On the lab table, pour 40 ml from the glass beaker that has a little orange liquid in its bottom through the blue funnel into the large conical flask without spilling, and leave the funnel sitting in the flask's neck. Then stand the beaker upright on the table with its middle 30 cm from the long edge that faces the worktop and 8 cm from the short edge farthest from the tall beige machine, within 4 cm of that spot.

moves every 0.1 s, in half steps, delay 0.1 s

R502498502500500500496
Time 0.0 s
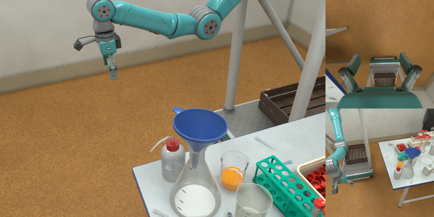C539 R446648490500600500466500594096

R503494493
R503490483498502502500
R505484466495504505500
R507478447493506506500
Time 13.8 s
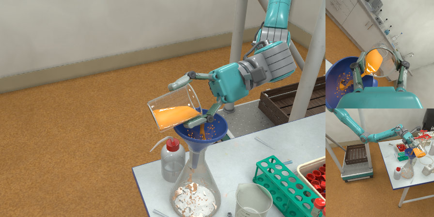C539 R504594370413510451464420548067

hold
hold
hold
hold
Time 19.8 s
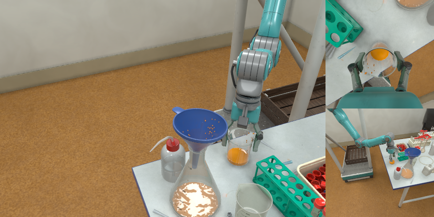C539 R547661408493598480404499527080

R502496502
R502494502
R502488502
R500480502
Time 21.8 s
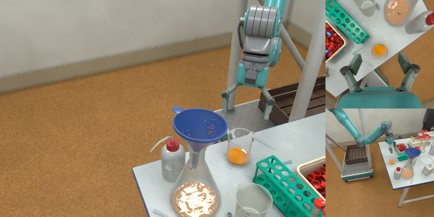C539 R547633408488594468404498528092

hold
hold
hold
hold
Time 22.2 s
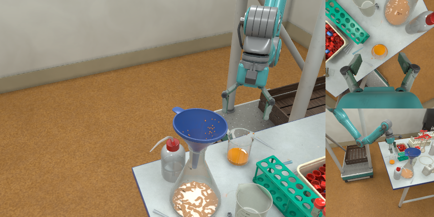C539 R547633408488594468404498528092

hold
hold
hold
hold
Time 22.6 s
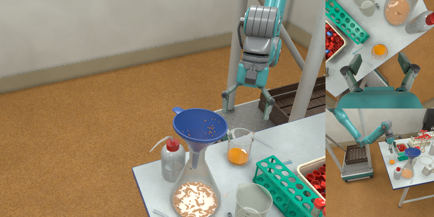C539 R547633408488594468404498528092

hold
hold
hold
hold
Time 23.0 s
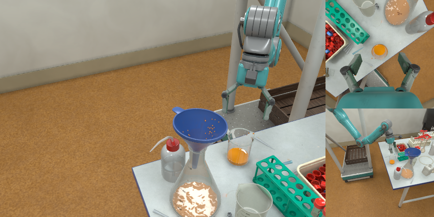C539 R547633408489594468404498528092

hold
hold
hold
hold
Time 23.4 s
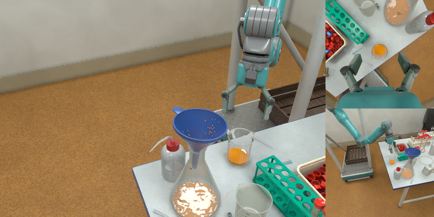C539 R547633408488594468404498528092

done
